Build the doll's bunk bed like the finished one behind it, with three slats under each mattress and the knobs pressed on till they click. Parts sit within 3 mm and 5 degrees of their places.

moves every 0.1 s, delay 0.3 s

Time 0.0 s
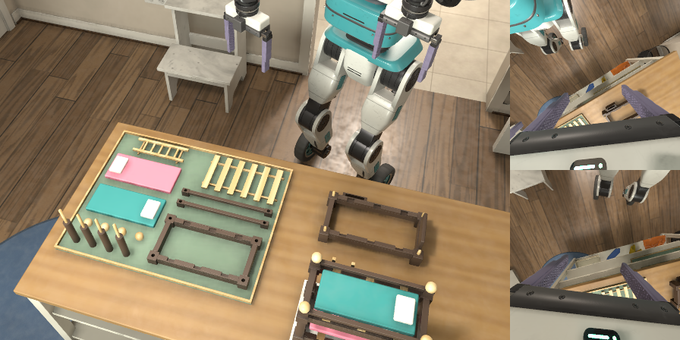C553 R498757553500600500576500435128e478706623 L599728512500600500576500435128e673658521

hold
B503500501
B512500502
B525500504
B537500506
B547500507
B555501509
B561501510
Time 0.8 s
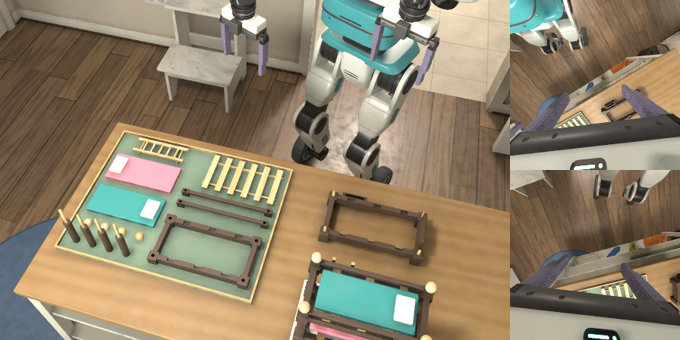C553 R494757547500600500576500435128e475706619 L595728507500600500576500436128e670658517

B564501510
B564500510
B562500510
B558500510
B552501509
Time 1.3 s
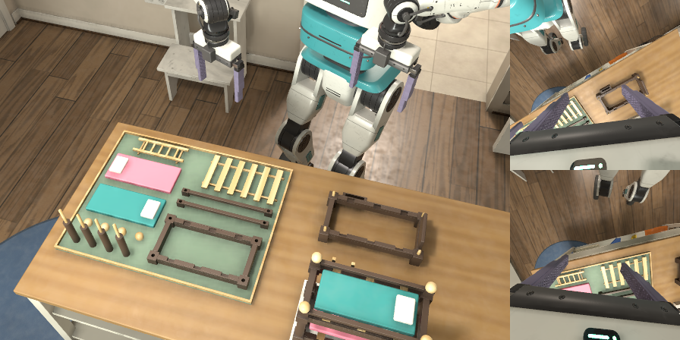C553 R476757518500600500578500438128e456706591 L579728481500600500579500438128e655658496

B543501507
B532500505
B521500503
B509500502
B501500505
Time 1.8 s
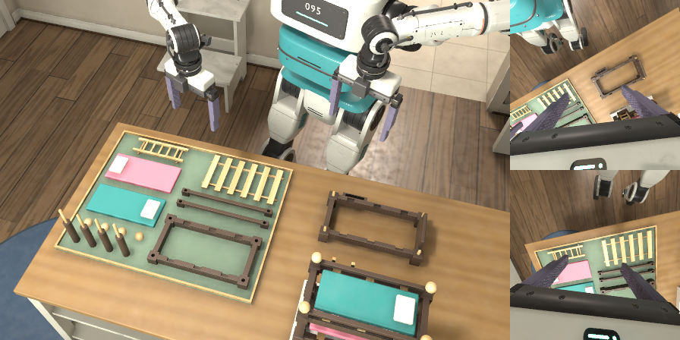C553 R461757492500600500580500441128e438706563 L565729459500600500581500441128e640658475

B499500513
B500500523
B500500533
R501500499 B500500543
L502500501 B501500551
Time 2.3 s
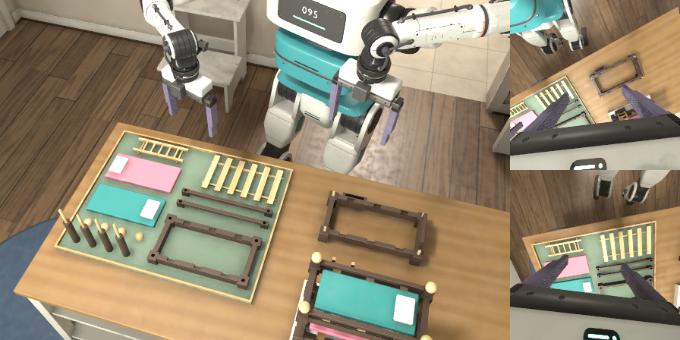C553 R462757487500600500582500443128e435706556 L566728457500600500582500443128e639658472

R501500499 B501500558
B500500565
B500500571
B500500575
B500500578
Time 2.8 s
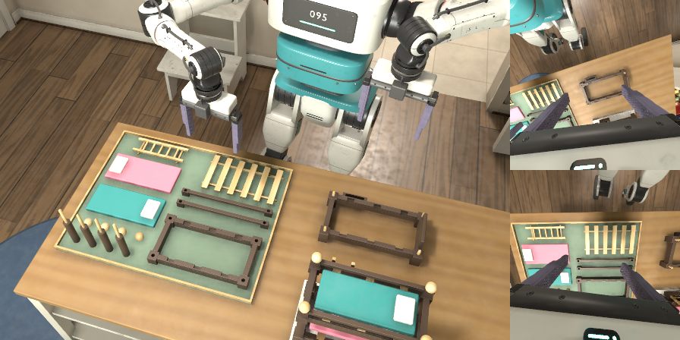C553 R478757469500600500591500459128e438706534 L587728459500600500591500459128e654658487

B500500580
B500500580
B500500579
B500500577
B500500573
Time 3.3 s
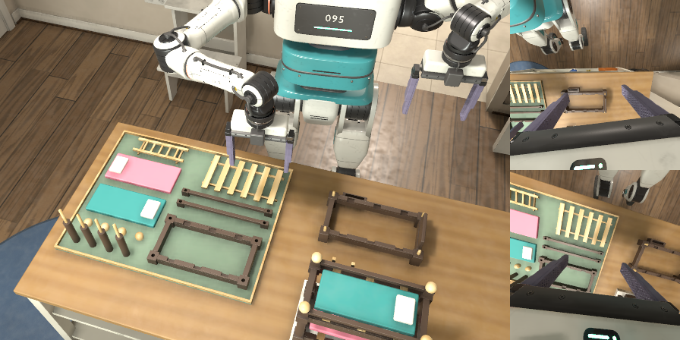C553 R510757450500600500599500487128e453706501 L617728471500600500599500488128e672658517

B500500569
B500500563
B500500556
B500500548
B500500540
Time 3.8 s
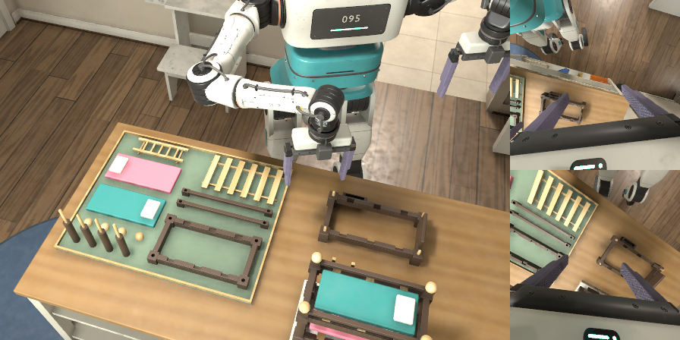C553 R544757440500600500599500515128e476706473 L641728491500600500599500515128e682658550

R499500500 B500500530
L500500499 B500500520
B501500510
R499500500 L499500499
hold
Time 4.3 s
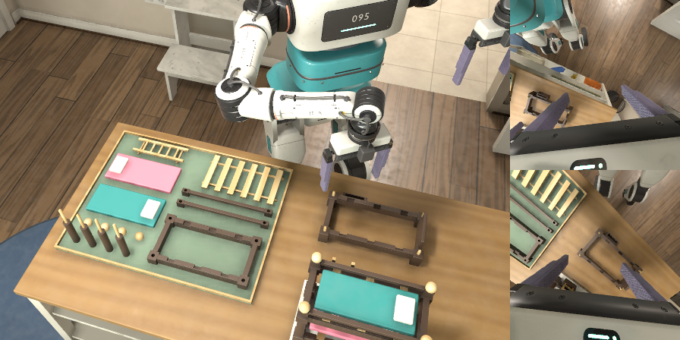C553 R563757439500600500596500530128e493706460 L651728503500600500595500530128e683658571

hold
hold
hold
R499501501 L501500499
R491505506500504500500 L503500496
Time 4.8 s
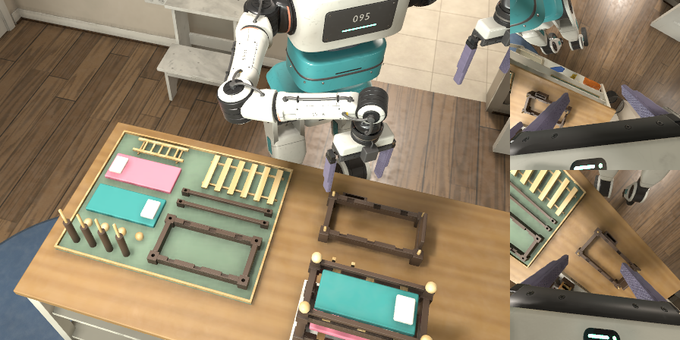C553 R564757439500600500595500531128e494706459 L652728504500600500595500531128e682658573

R481510512500507500460 L507500491
R472518517500510500460 L510500487
R467524521500512500460 L511500485
R465526523501513500500 L508500489
R466527523501513500460 L504500494
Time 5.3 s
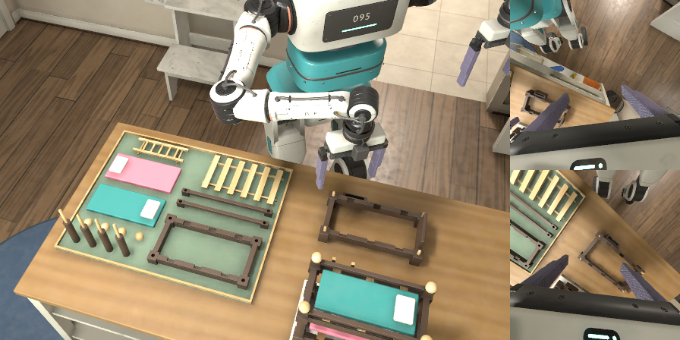C553 R559760442500600500597500524128e489708460 L654728502500600500595500531128e682658571

R466527522501513500460
R466528522500513500460
R467529522500513501460
R467529521501512501460
R468530521501512500500
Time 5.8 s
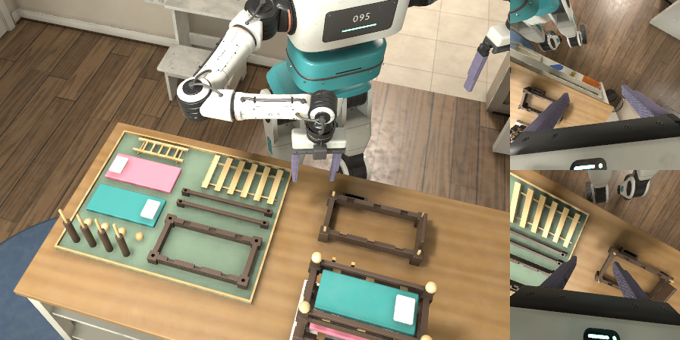C553 R540775454501600500600499500088e469715468 L657729498500600500595500531128e682657568

R469531520500511500460
R475528516500509500477
R481524512500507500500
R489517507500504500500
R495509503500502500500
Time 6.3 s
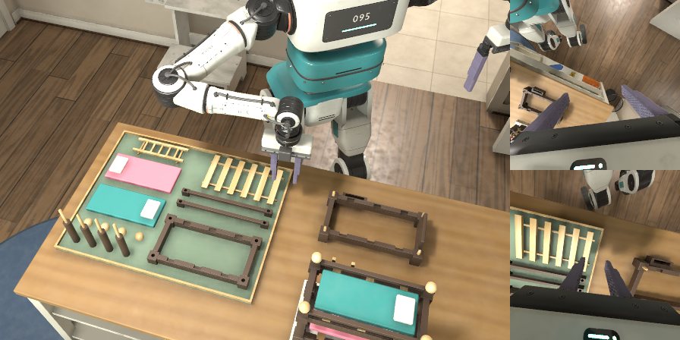C553 R524790465500600500598500479048e452718482 L657729498500600500595500531128e682657568

R499503500
R500501500
hold
hold
hold
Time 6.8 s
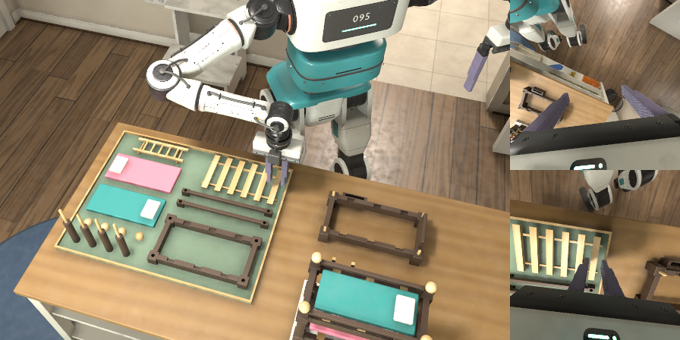C553 R519797468500600499596500472029e447718488 L657729498500600500595500531128e682657568

R499508500
R498516499
R498519499501500500500e502502498
R499517500
R500512500
R500508500
R501504500
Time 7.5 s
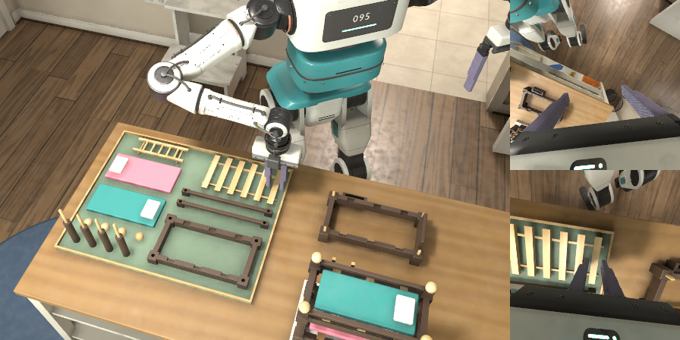C553 R518803468500600500596500472029e448720487 L657728498500600500595500531128e682657568

R500502500
hold
hold
R500500500500500500478
hold
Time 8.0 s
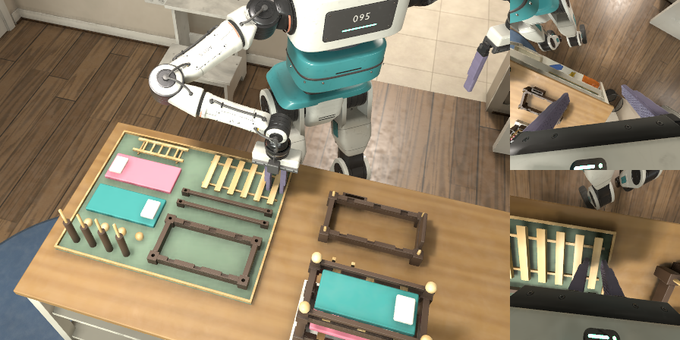C553 R518807468500600500596500472029e448721487 L657729498500600500595500531128e682657568

hold
hold
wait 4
R503486499
R508473496
R521468490500500499500
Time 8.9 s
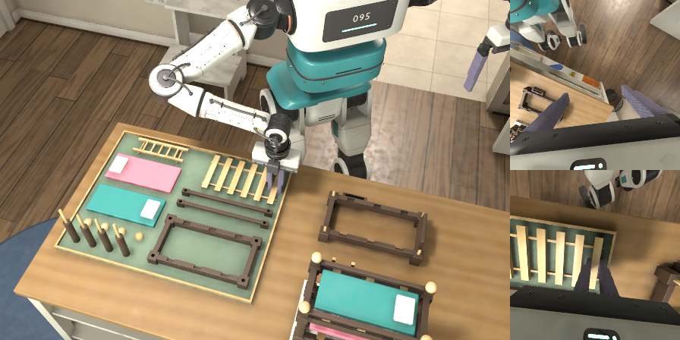C553 R518807468500600500596500472017e448721487 L657729498500600500595500531128e682657568

R535469484500500498500
R544475479500500498500
R548481478500500497500
R549485477499500497500e539502471
R550488476499500496500e540499474
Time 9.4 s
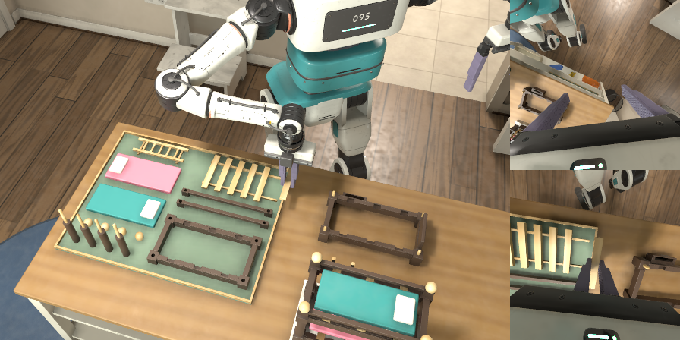C553 R529793463502600500596498472017e453720481 L657729498500600500595500531128e682657568

R550491476499500496500
R550493476499500496500
R551494476499500497500
R551495476499500497500
R551497476499500496500
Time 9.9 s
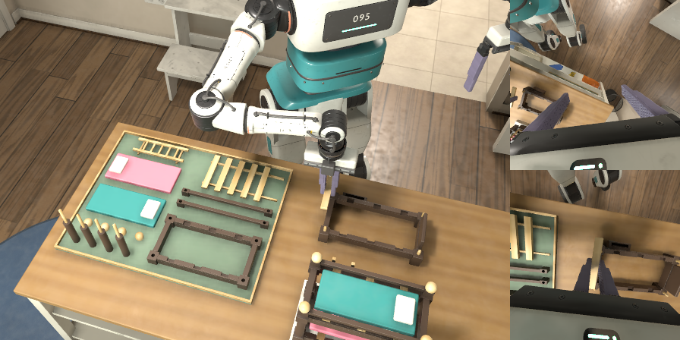C553 R556786450508600500596493472017e475721466 L657729498500600500595500531128e682657568

R551499475499500496500
R551501475498500496500
R549502476498501496500
R543504479
R534506482499500497500
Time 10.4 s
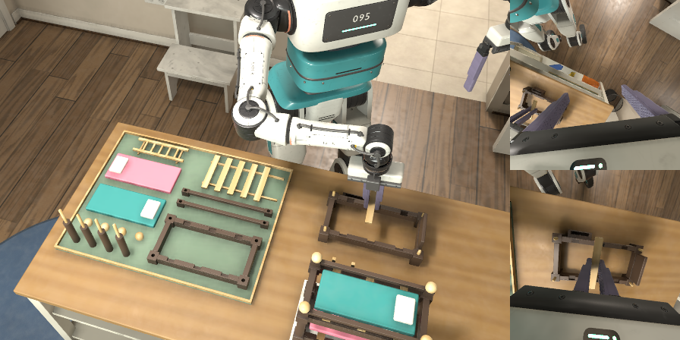C553 R584784438513599501595488472017e501722459 L657728498500600500595500531128e682657568

R522507488
R512507493
R505506496499500499500
hold
hold
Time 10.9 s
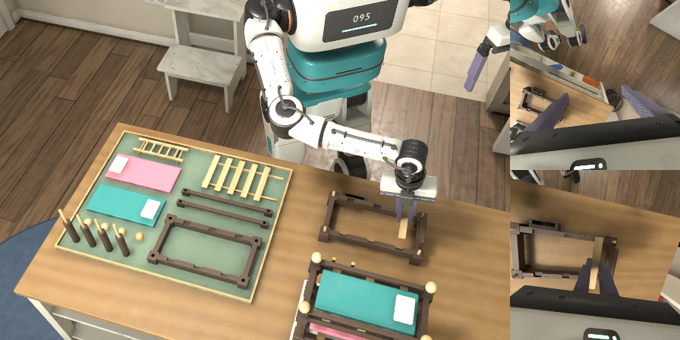C553 R603787429517599500595484472017e523722461 L657729498500600500595500531128e682657568

hold
hold
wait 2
R500510500e501501500
R500520499
R500521499
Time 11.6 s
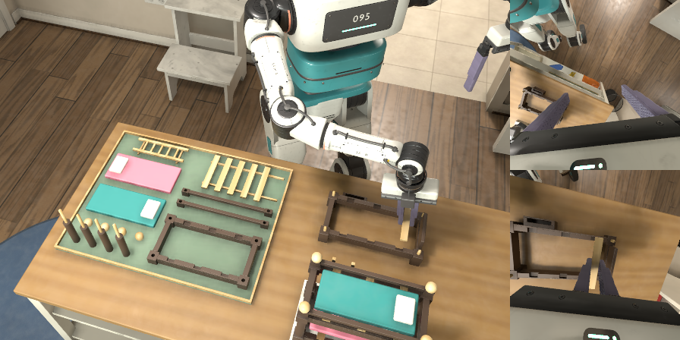C553 R604788428518598499594483472017e524723461 L657729498500600500595500531128e682657568

R500516500
R500509500
R500503500
hold
hold
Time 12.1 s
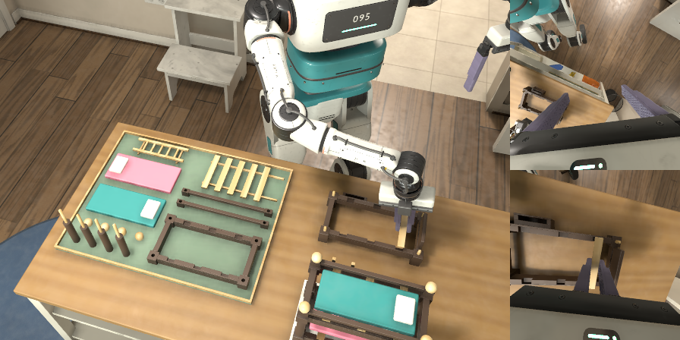C553 R604797428518598499594483472017e524726462 L657729498500600500595500531128e682658568

R499500500501500500500
hold
R500500500
hold
hold
R500501500
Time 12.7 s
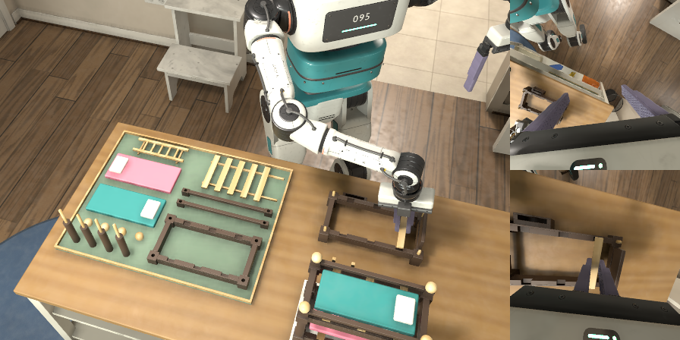C553 R603797428518598500594483472017e524726462 L657729498500600500595500531128e682658568

R500503500
R500505500
R500505500
R500503499
R499501497499499500500
R499501498498499501500
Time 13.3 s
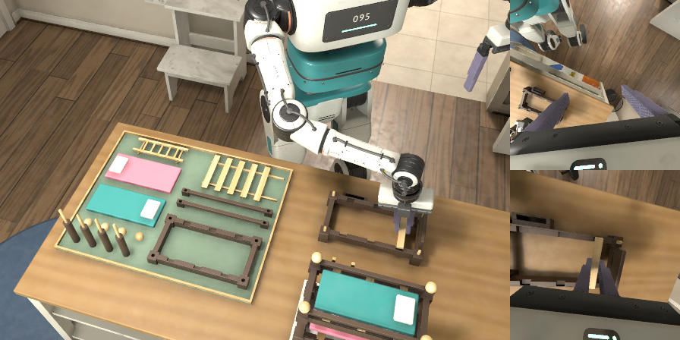C553 R603798428518598500594483472017e525727462 L657729498500600500595500531128e682658568

R499502499497500501500
R499501500497500501500
R498501501499500501500
R498501501501500505500
R499502501503500509500
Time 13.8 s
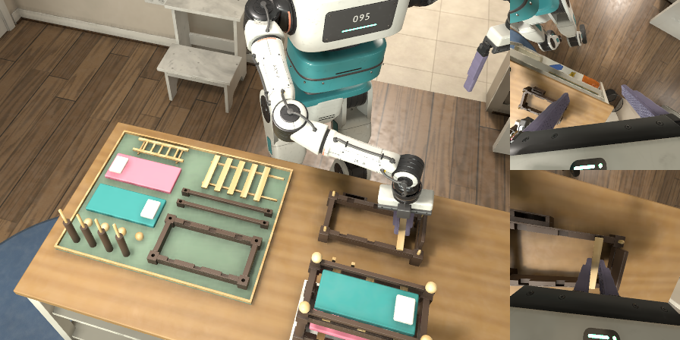C553 R603799427517599497595483473017e525727462 L657729498500600500595500531128e682658568

R500503500503500509500
R501504500502500507500
R501504500501500507500
R501503500501500505500
R501501500500500502500
